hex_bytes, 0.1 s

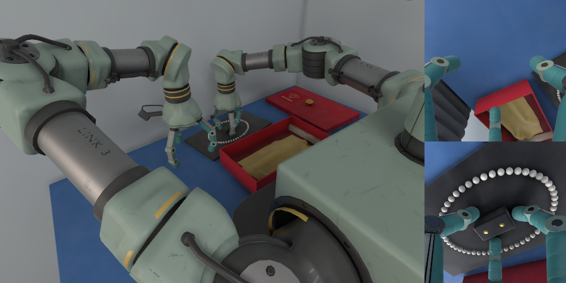R 15 516 787, 0 100 0, 95 0 -31, 50, tips 0 -32 147, 29 17 146, -29 17 147. L -99 401 521, 1 100 -1, -53 1 84, 100, tips 0 58 147, 50 -29 147, -50 -29 147. Base. Camera 539, -5 59 81, 100 9 0

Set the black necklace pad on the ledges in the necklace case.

800800800800800800B4780081E8007EE7F68008137F98008008008008008008004B6800800800800800800800800800800800800
